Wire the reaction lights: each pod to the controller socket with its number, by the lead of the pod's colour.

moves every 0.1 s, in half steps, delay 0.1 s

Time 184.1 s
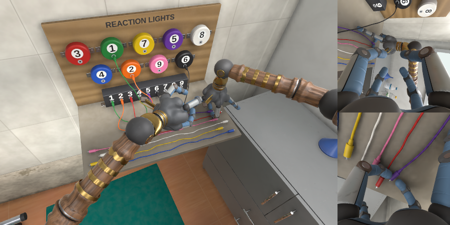C550 R563703427500600500488500599019t500481662i646500658m500520663r354500658e644619366 L524644388557534575459434562056t500537678i537500679m500462679r462500678e421659258

hold
Rt500500501m500499500
Rt500504501m500495500
hold
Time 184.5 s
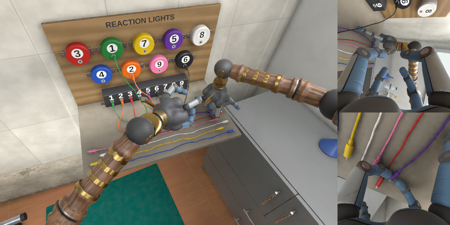C550 R563703427500600500488500599018t500481662i646500658m500519663r354500658e644619366 L524644388557534575459434562056t500537678i537500679m500462679r462500678e421659258

Rt500499500m500495500
Rm500495500
Rm500495500
Rm500495500
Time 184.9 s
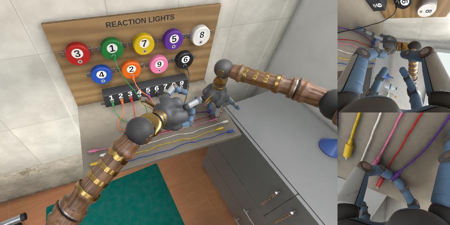C550 R563704427500600500488500599011t500482662i646500658m500513663r354500658e644619366 L524644388557534575459434562056t500537678i537500679m500462679r462500678e421659258

Rt500500501m500499499
Rt500504498i498500501m500495496r502500501
Rt500507496i494500505m500491492r506500505
Rt500508495i492500506m500489491r508500506
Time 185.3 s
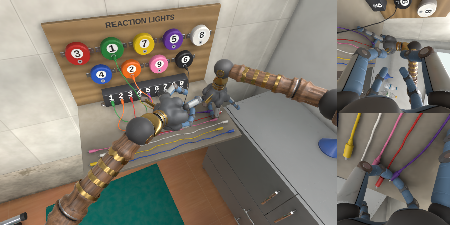C550 R563704427500600500488500599009t500482662i645500659m500511663r355500659e644619366 L524644388557534575459434562056t500537678i537500679m500462679r462500678e421659258

R499498498i492500506m500489492r508500506
R499494498t500506496i492500506r508500506
R501482497i492500506r508500505e515490498
R501466497i492500505r508500505e518484499
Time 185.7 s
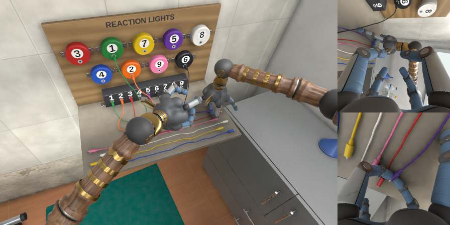C550 R563703427500600500488500599006t500484661i635500666m500510662r365500666e644619366 L524644388557534575459434562056t500537678i537500679m500462679r462500678e421659258

R498448497i492500505r508500505e517476501
R495438496498496501500i492500505r508500505e516470504
R489436493497488502500i492500505r508500505
R482440490495478503500i491500505r509500504
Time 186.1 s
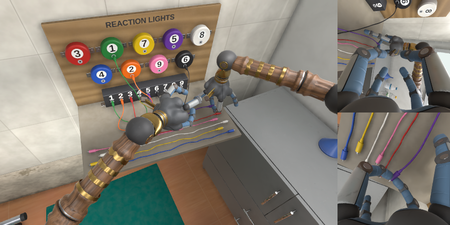C550 R563691427500600500485500599006t500484661i625500672m500510662r375500672e646613367 L524644388557534575459434562056t500537678i537500679m500462679r462500678e421659258

R476448484496472505500
R474452483494468506500r505500502
R473454481494464506500
R471454482495464508500e502482503
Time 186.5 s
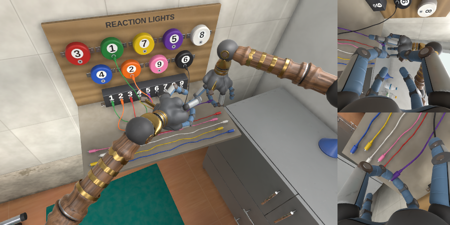C550 R558680424496600495464503593006t500484661i618500676m500510662r383500676e645608369 L524644388557534575459434562056t500537678i537500679m500462679r462500678e421659258

R473454481495466508500i498500500r501500501e502482503
R473454481495466508500e502482503
R473454481495464508500
R474456483495464508500
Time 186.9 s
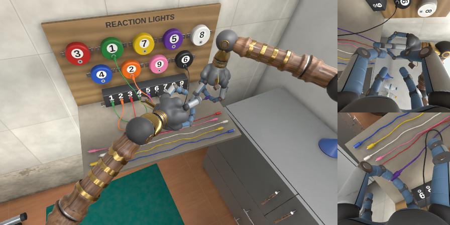C550 R552669420492599491440503580006t500484661i616500677m500510662r384500677e643603371 L524644388557534575459434562056t500537678i537500679m500462679r462500678e421659258

R474466483496468509500
R476480484496472509500
R484494489497480507500
R490502492498488504500
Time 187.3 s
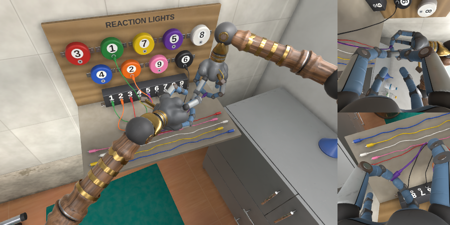C550 R547663417489598486424501565006t500484661i616500676m500510662r384500677e640601372 L524644388557534575459434562056t500537678i537500679m500462679r462500678e421659258

hold
hold
hold
hold
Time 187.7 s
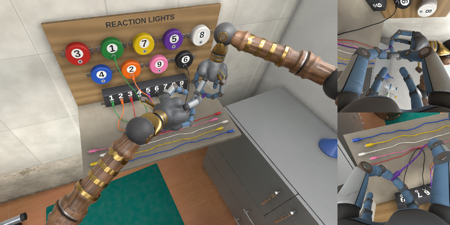C550 R546663417488598484420500560006t500484661i616500676m500510662r384500677e640602372 L524644388557534575459434562056t500537678i537500679m500462679r462500678e421659258

hold
L508506509
L522512524t500498500i497500500m500502500r502500500
R499502498 L537520543500498500500t500493500i492500500m500508500r508500500
L548526557t500489500i488500500m500511500r511500500
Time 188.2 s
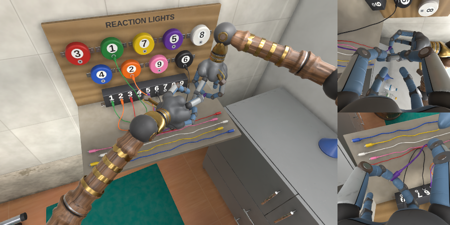C550 R546663417488598485421500561006t500484661i616500676m500510662r384500677e640602372 L528646392557535574459434562054t500536678i536500679m500463679r463500679e422659261

L551532563t500489500i489500500m500512500r511500500
L547534556502498499500t500499500i496500499m500503499r503500499
L535534540t500495498i492500496m500508497r508500497
L520534525t500497500i498500500m500503500r503500500e546516531
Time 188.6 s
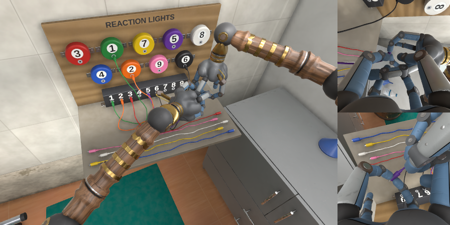C550 R546664417488598484421500561006t500484661i616500676m500510662r384500677e640602372 L539653405557535575458434562034t500527679i525500678m500474678r473500678e431660274

L509532515t500497499i497500499m500504499r503500499e538516521
L507530508t500497499i494500498m500506498r505500498e530510519
L502520503t500501501i501500501m500499501r499500501e522504517
L500512500t500499500i498500500m500502500r502500500e519502517
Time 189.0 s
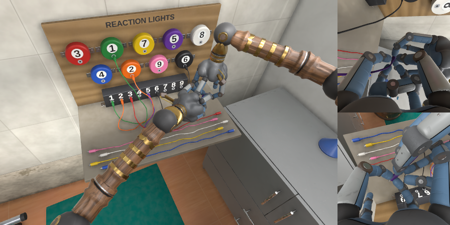C550 R546663417488598485421500561006t500484661i616500676m500510662r384500677e640602372 L542659409556534575458434562023t500522677i520500676m500480677r479500676e436662276

L499506498t500501501i503500502m500497502r497500502e516500519
Lt500499500i499500500m500501500r501500500e514498520
Lt500496499i495500498m500506498r505500498
Lt500499500i499500500m500501500r501500500
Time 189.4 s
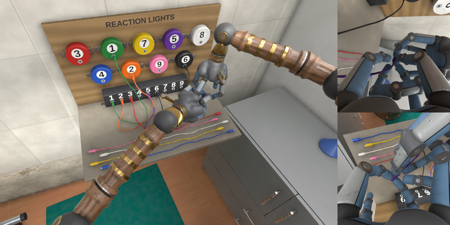C550 R546663417488598485421500561006t500484661i616500676m500510662r384500677e640602372 L542660409556534575458434562025t500523678i521500678m500479678r478500678e436663276

Lt500498499i496500498m500504498r504500498
Lt500498501i499500502m500501502r501500502
L499500498
Lt500498501i499500502m500501502r501500502
Lt500496500i496500500m500504500r504500500
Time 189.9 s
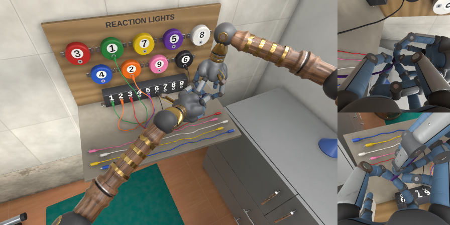C550 R546663417488598485421500561006t500484661i616500676m500510662r384500677e640602372 L542660409556534575458434562018t500519678i518500678m500482679r481500678e437663276

Lt500496500i495500500m500505500r505500500
Lt500496500i495500500m500505500r505500500
Lt500496500i495500500m500505500r505500500
Lt500496501i494500500m500506500r505500500
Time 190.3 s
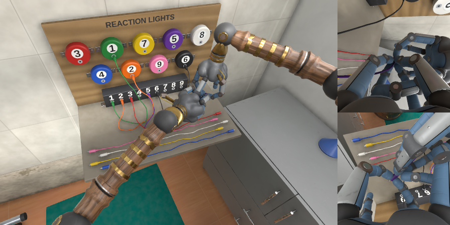C550 R546663417488598485421500561006t500484661i616500676m500510662r384500677e640602372 L542660409556534575458434562008t500514679i513500679m500487679r486500679e437663276

Lt500496500i494500499m500507499r506500499
Lt500495500i498500499m500502499r506500499
Lt500496498i494500497m500507496r506500497
Lt500493496i488500494m500512494r510500494
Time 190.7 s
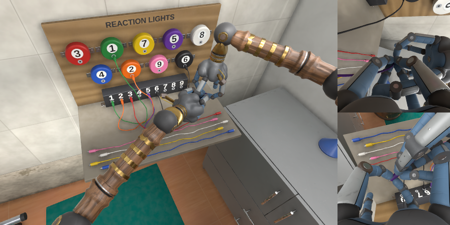C550 R546663417488598485421500561006t500484661i616500676m499510662r384500677e640602372 L542660409556534575458434562004t500511680i512500680m500488681r489500680e436663276

Lt500492495i487500493m500514493r511500493
Lr511500494
L499502498
hold
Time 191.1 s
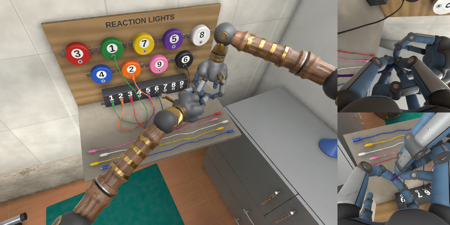C550 R546663417488598484421500561006t500484661i616500676m499510662r384500677e640602372 L542660409556534575458434562002t500511680i510500680m500490680r489500679e437663276

hold
Li487500493m500514493r512500494
hold
Lt500491495i486500492m500514492r513500493
Lt500490495i485499492m500515491r514500492
Rt500505497m501492494 Lt500490494i484499491
